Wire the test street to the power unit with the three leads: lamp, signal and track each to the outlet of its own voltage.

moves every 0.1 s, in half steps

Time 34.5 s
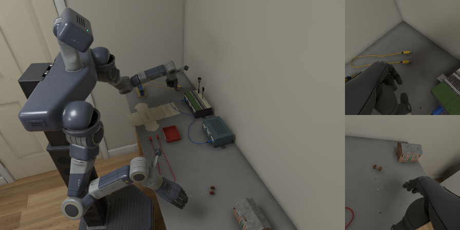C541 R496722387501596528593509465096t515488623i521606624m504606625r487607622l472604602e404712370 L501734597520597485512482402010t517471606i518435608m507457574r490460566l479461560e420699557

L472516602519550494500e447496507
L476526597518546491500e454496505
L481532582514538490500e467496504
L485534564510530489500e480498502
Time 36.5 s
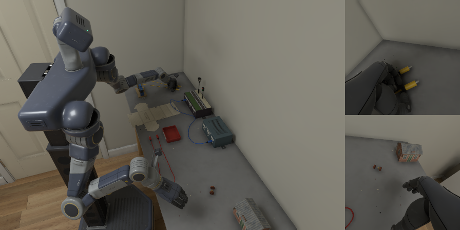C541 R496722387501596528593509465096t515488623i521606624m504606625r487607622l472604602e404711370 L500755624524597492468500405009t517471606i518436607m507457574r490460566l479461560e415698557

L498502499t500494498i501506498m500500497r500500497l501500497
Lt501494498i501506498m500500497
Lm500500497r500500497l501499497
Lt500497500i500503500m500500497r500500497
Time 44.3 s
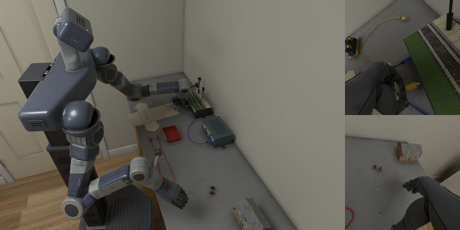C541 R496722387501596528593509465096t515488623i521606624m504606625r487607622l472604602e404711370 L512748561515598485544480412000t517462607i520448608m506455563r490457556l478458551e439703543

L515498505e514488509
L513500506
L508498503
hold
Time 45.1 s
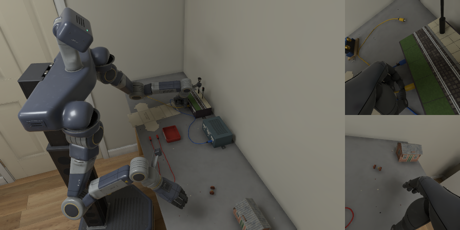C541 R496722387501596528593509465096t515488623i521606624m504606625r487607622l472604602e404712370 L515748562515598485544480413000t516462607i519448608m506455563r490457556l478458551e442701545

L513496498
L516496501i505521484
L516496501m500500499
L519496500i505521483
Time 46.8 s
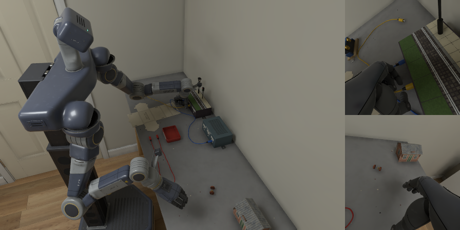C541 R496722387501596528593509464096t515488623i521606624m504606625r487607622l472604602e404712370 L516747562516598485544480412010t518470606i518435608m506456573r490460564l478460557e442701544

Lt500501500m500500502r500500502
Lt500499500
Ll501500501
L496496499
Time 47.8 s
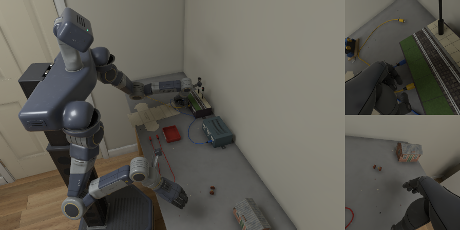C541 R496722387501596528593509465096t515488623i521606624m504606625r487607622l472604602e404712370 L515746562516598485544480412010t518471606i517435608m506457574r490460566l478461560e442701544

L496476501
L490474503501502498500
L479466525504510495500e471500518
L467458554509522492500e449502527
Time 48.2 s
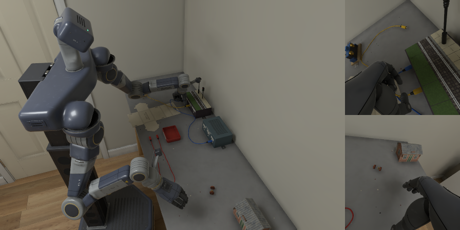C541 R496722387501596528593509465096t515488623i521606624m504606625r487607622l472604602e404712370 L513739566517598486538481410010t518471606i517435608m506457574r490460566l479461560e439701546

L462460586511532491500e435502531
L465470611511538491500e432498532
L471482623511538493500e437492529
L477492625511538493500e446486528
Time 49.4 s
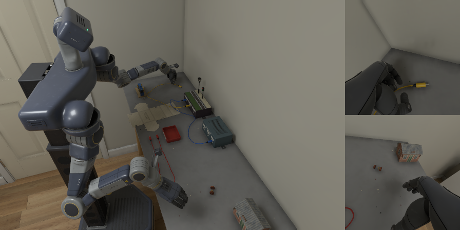C541 R496722387501596527593509465096t515488623i521606624m504606625r487607622l472604602e404711370 L499743634523597491469499405010t518471606i517435608m506457574r490460566l479461559e418691563

L497512514
hold
L499498497
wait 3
L501498496
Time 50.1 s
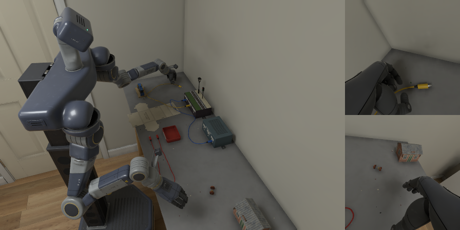C541 R496722387501596527593509465096t515488623i521606624m504606625r487607622l472604602e404711370 L499745635525597492469500405010t518471606i517435608m506457574r490460566l479461560e418692563

hold
hold
hold
L513506498500522500500
L525516500500542500500
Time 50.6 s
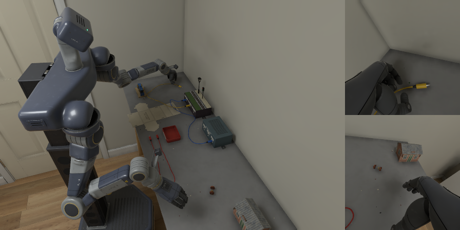C541 R496722387501596527593509465096t515488623i521606624m504606625r487607622l472604602e404711370 L500745635524597490462500407010t518471606i517435608m506457574r490460566l479461560e420691563

L529524501501544498500
L525532502501538498500
L517530499500526500500
L509522499500514500500
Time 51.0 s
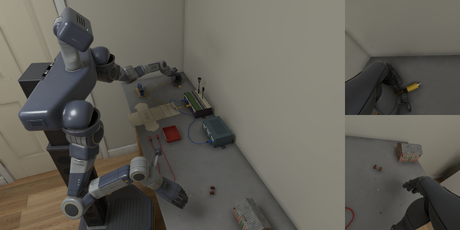C541 R496722387501596527593509465096t515488623i521606624m504606625r487607622l472604602e404711370 L506752635520597484439500421010t518471606i517435608m506457574r490460566l479461560e431685565

L501516498
L497510497502502501500t500496500i501505500
Lt500495500
L499500497i501505500
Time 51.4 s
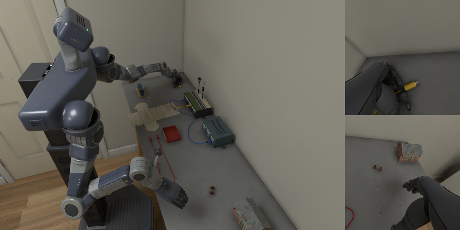C541 R496722387501596527593509465096t515488623i521606624m504606625r487607622l472604602e404711370 L506755635520597484436500423006t518468607i518438608m506457574r490460566l479461559e434684565

Li500505500
Li500505500
Lt499499500i500505500
Lt500498500i501505500
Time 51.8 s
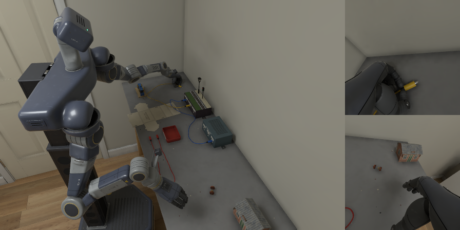C541 R496722387501596527593509465096t515488623i521606624m504606625r487607622l472604602e404711370 L506755635520597484436500423001t518466606i518443608m506457574r490460566l479461560e434684565

Lt500497500i501505500
Lt500497500i501504500
Lt500500499i500501499
Lt500497498i500503497m500500498r500500498l500500499
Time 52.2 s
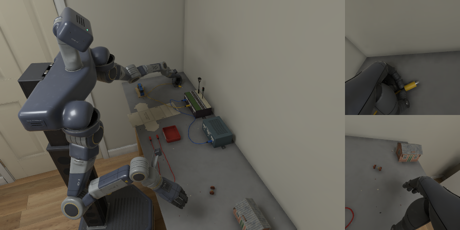C541 R496722387501596528593509465096t515488623i521606624m504606625r487607622l472604602e404711370 L506755635520597484436500423000t518464607i519446609m506457574r490460566l479461560e434684565

Lt501495497i501505496m500500497r500500497l500500497
Lt500497498i500503498m500500497l501500497
Lt501496498i501504498m500500497r500500497
Lt500498499i500503499m500500497r500500497l501499498
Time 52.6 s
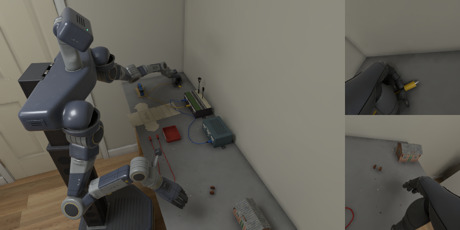C541 R496722387501596527593509465096t515488623i521606624m504606625r487607622l472604602e404711370 L506755635519597484436500423000t518464605i519447607m506456571r490460563l479461557e434684565

Lt500498500i500502500m500500497l500500498
Lm500500497r500500497l500499498
Lt500497499i500503499m500500497r500499498
L498492499t501494498i501505498m500500497r500499498l500499498
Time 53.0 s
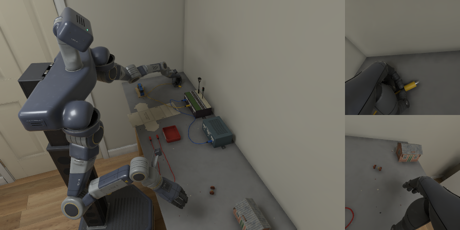C541 R496722387501596527593509465096t515488623i521606624m504606625r487607622l472604602e404711370 L506755635520597484436500423000t518464606i519447608m506456567r490460560l479460554e434684565

L498486499t501495498m500500497r500499498
L498476499m500499498r500499498l500499498
L496470494499500497500m500499498r500499498
L486460474495500496500
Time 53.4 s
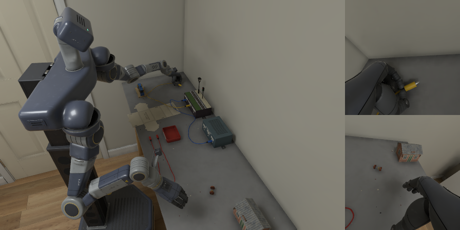C541 R496722387501596527593509465096t515488623i521606624m504606625r487607622l472604602e404711370 L506751635520597483436500423000t518464606i519448608m506455564r490459558l478459552e431685565

L476452452489498496500e425530496
L476452427487494496500t500494498i501505497m500500499r500499499l500500499e420536486
L480454409487490496500t500493497i501506496
L489462395488486498500t501492497i501507496
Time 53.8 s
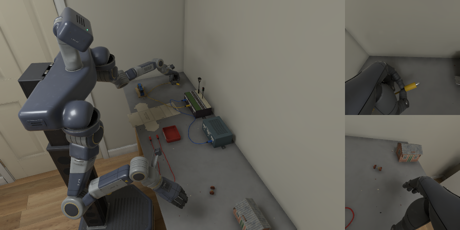C541 R496722387501596527593509465096t515488623i521606624m504606625r487607622l472604602e404711370 L502742623524594477439496421000t517464606i519448608m506455563r490458557l478459551e414694562

L496468387489484501500t502491496i502508495r499499499
L501476380489482501500t502490495i502509494
L504482377490478503500t501489494i501510493e486542449
L506486375492478504500t501490495i498509495e498538451
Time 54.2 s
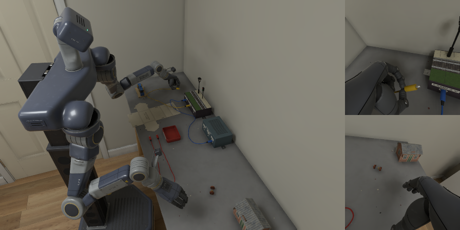C541 R496722387501596527593509465096t515488623i521606624m504606625r487607622l472604602e404711370 L502735595528592474452490413000t516463606i520448608m506455563r490457556l478459551e407704550

L510490377492478504500t502494497i500507497m500500501e508536450
L512496377492476506500t502496498i500504498m500500502r500501502l501500502e516530453
L514498378494474506500i500505498m500501504r500501503l501501503e523524457
L516502377494474504500e528520461
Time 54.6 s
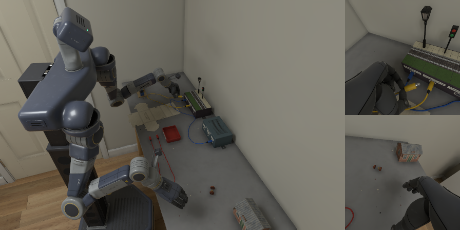C541 R496722387501596528593509465096t515488623i521606624m504606625r487607622l472604602e404711370 L505733568530592475470484406000t517464607i519448608m506456565r490458558l478459552e410711539

L516504377494474504500t501494497i501506497m500500503r500501502e536516470
L518506379494472506500e542508481
L518510379494472506500t502492496i502507495e552502490
L519514382494470506500m500500499r500500499e561496493
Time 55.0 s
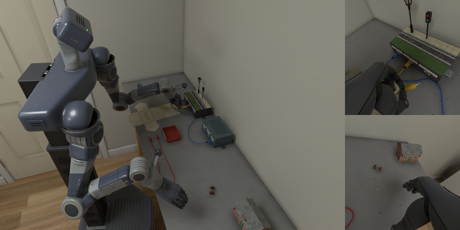C541 R496722387501596528593509465096t515488623i521606624m504606625r487607622l472604602e404711370 L509735541532592477491479403000t517464607i520448608m507456568r490459560l479460554e419713534

L521516382494468506500e573492491
L521518382492466506500t502491495i499508495m500500498l500499499e581490485
L521524382490466505500t501494497i497504497m500500499e584488476
L519526394490466503500t501495498i498504498m500500501r500500501l500500501e576486469
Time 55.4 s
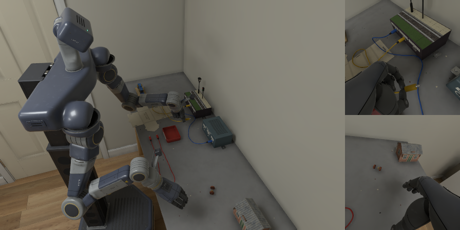C541 R496722387501596528593509465096t515488623i521606624m504606625r487607622l472604602e404712370 L514740516533592480517474405000t517463607i520448608m507456566r490458559l478459553e436711530

L515526412493468502500
L511526436493474502500t501494497i501506497m500500502
L507522456493480502500
L504512476496488501500t502493496i502507496m499500500l501500500
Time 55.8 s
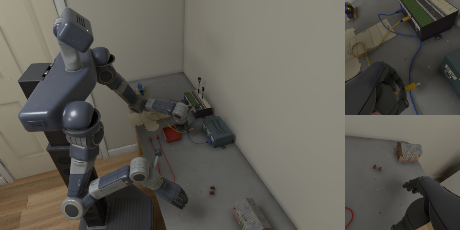C541 R496722387501596528593509465096t515488623i521606624m504606625r487607622l472604602e404712370 L517746500535592483537470412000t516463607i519448608m507456568r490459560l478460554e446709523

L501504492t502492496m500500498r500499498l501500499
Lt502494497i501505497m500500497l501499498
Lr500499497
Lm500499498l500499498
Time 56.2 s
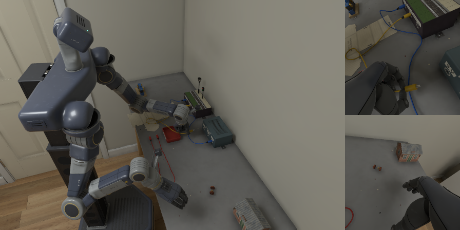C541 R496722387501596528593509465096t515488623i521606624m504606625r487607622l472604602e404712370 L518746499535592483538470413000t517463607i521448608m506456565r490458558l479459553e447709522

Lm500499498
hold
L497500503
L496500505
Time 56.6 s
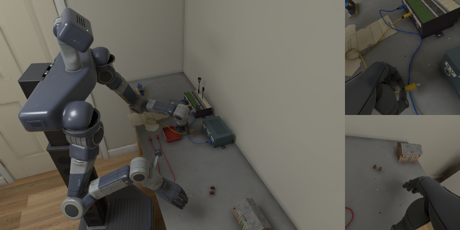C541 R496722387501596528593509465096t515488623i521606624m504606625r487607622l472604602e404712370 L518746499535592483538470413000t517464607i520448608m506455563r490457557l478458552e446709522

hold
hold
L502500501499498502500
L518502508494496513500
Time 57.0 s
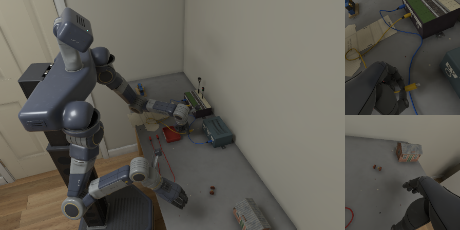C541 R496722387501596528593509465096t515488623i521606624m504606625r487607622l472604602e404712370 L518746500534592483539470413000t517464607i520448608m506455563r490457557l478458552e447709523

L537502517490496524500
L544502519487496527500i500506497r500499499
L543502517485496526500t501492496i500507496
L533500513490496516500i501508495
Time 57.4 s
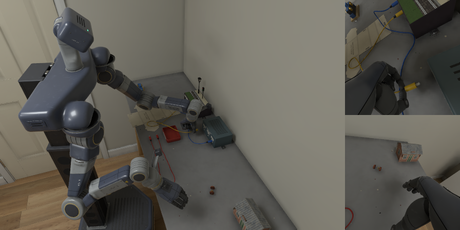C541 R496722387501596528593509465096t515488623i521606624m504606625r487607622l472604602e404712370 L526748503517595475548470417000t517463607i519448608m506455563r490457556l478458551e460701522

L524498510t502490495
L511498506t502491495l500500499
Lt501494497i501505497
hold
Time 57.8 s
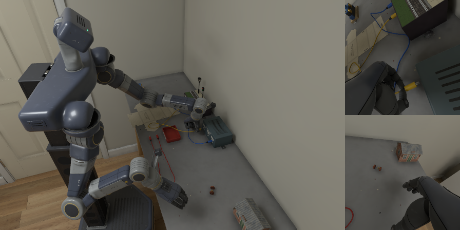C541 R496722387501596528593509465096t515488623i521606624m504606625r487607622l472604602e404712370 L530748504515595474549470418000t517463607i519448608m506455563r490457556l478458551e463698521

hold
L503500503503512492500t502494497
L509500505504520487500e488506517
L511498506503514491500
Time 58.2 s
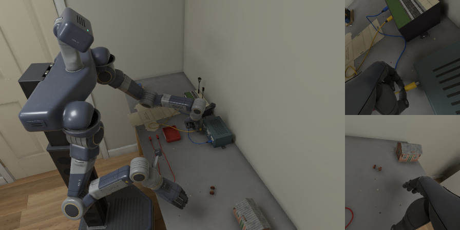C541 R496722387501596528593509465096t515488623i521606624m504606625r487607622l472604602e404712370 L531748505518595474541469414000t517463607i519448608m506455563r490457556l478458550e461699523

L513498506
L515498507
L513500506
L507500504
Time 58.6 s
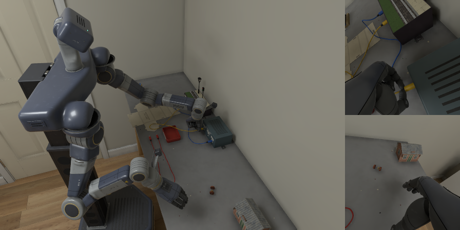C541 R496722387501596528593509465096t515488623i521606624m504606625r487607622l472604602e404712370 L534748506518595474539469413000t516463607i519448608m506455563r490457556l478458550e463698523

L505498504501500498500t502493496i501507496
Lt502492496i502508495
Lt503491495
L504496501t503488493i502511492l501500501
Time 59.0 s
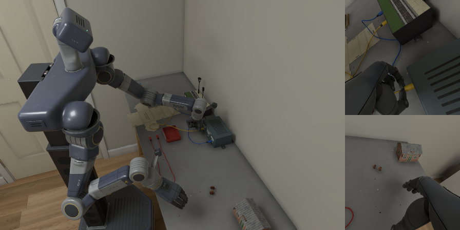C541 R496722387501596528593509465096t515488623i521606624m504606625r487607622l472604602e404712370 L534748506518595475538469413000t516463607i521448609m506455563r490457556l478458550e463698523

L508494501t503481488i501517487m500500501r500501501
L513492498t504477484i502521483
L516492501i504521483
L520494505m500500499r500500499
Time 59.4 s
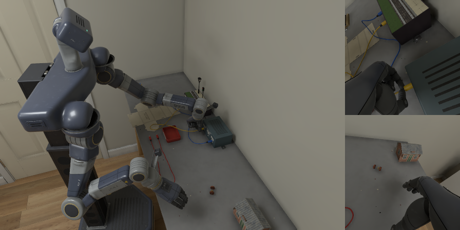C541 R495722387501596528593509465096t515488623i521606624m504606625r487607622l472604602e404712370 L535748506518595475539470413000t515462607i519448608m506455564r490457557l478458551e464697522

L521496505
L520496505
L519492506
L518494508
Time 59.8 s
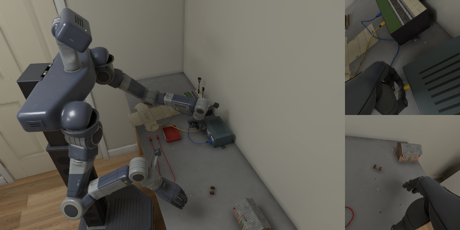C541 R495722387501596528593509465096t515488623i521606624m504606625r487607622l472604602e404712370 L536748506517595475539470413000t515461607i519447609m506455563r490457556l478458551e466695521

hold
L516494508
hold
hold
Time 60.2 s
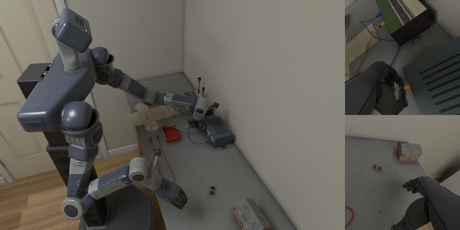C541 R495722387501596528593509465096t515488623i521606624m504606625r487607622l472604602e404712370 L536748506517595475539470413000t515461607i519447609m506455563r490457556l478458551e465696522

L503496503t506476482i506524480l500500499
L492496499
L490498499t505483487i504516486m500500502r500500502l500501501
Lt503497495i501501495m500501505r500501504l501501503
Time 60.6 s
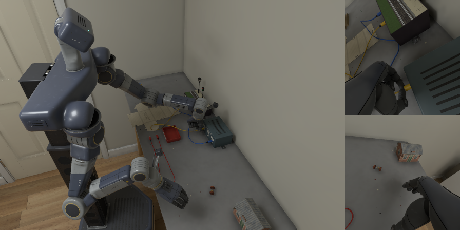C541 R496723387501596528593509464096t515488623i521606624m504606625r487607622l472604602e405712370 L535748506519595475538469413000t516462607i519448608m506455564r490458557l478459551e464697522

Lt502507501i499489499m500503508r500501506l501502507
Lt501509500i498487500m500501509r500501504l500501505
Lt500510501i498487501
Lt500505500i499495500r500500502l500500502
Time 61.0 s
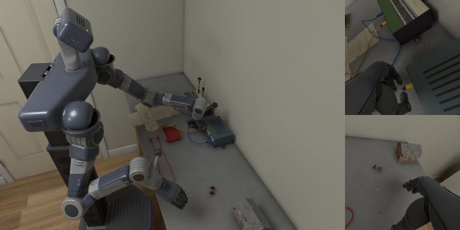C541 R496722387501596528593509465096t515488623i521606624m504606625r487607622l472604602e404712370 L534747506519595475538469413011t518471606i517434607m507457573r490459562l478460557e463697522

Lt500501500m500500502
Li500502500r500500502
L498498499r500500502l500500501
L498496499
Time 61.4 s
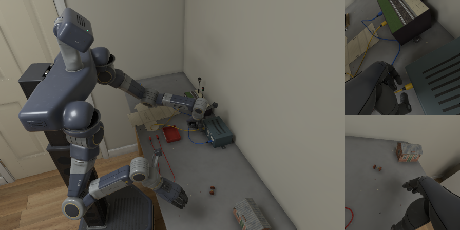C541 R496722387501596528593509465096t515488623i521606624m504606625r487607622l472604602e404712370 L534747506519595475538469413010t518471606i518435607m507457575r490459565l478461559e463697522

Lr500501501
Lr500501501l501500501
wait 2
L497492501
L497482501
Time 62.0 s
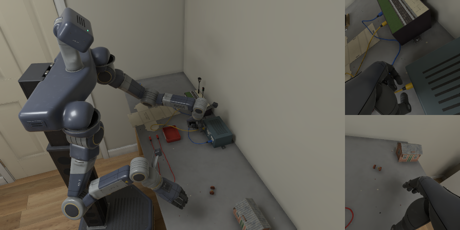C541 R496722387501596528593509465096t515488623i521606624m504606625r487607622l472604602e404712370 L535747506519595475538469413010t518471606i518435607m507457575r490460566l479461560e464697522

L496476501
L490476499500504500500
L480474502503516497500
L470472507506532494500
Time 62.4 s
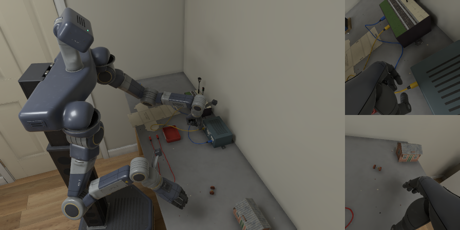C541 R496722387501596528593509465096t515488623i521606624m504606625r487607622l472604602e404712370 L533741506518595475533470411010t518471606i518435607m507457575r490460566l479461560e462698524

L459468507510546491500e457520540
L449464506510552489500
L445464507508556488500
L441464505506558487500
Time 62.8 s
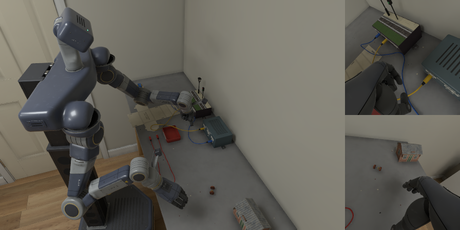C541 R496722387501596528593509465096t515488623i521606624m504606625r487607622l472604602e404712370 L523734507517595475495475403010t518471606i518435607m507457575r490460566l479461560e450703533

L437464504506558487500e423524535
L433464505506558489500e418520531
L427466503508558490500e410520522
L424466500508558490500e404518516
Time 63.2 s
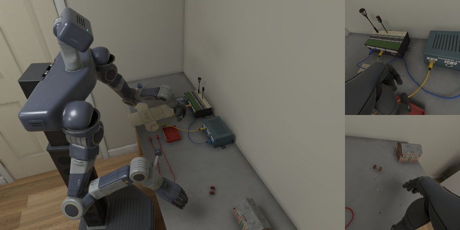C541 R496722387501596528593509465096t515488623i521606624m504606625r487607622l472604602e404711370 L508726508514595473451483414010t518471606i518435607m507457575r490460566l479461560e431709539

L429468497505550491500e414512511
L439472498506542494500
L453480497508530496500
L467486497505520497500
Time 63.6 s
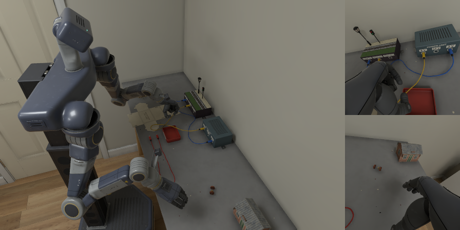C541 R496722387501596528593509465096t515488623i521606624m504606625r487607622l472604602e404712370 L495720507511596474426491434010t518471606i518435607m507457575r490460566l479461560e415710542

L481492500502510501500
hold
L498500499500500500500
hold
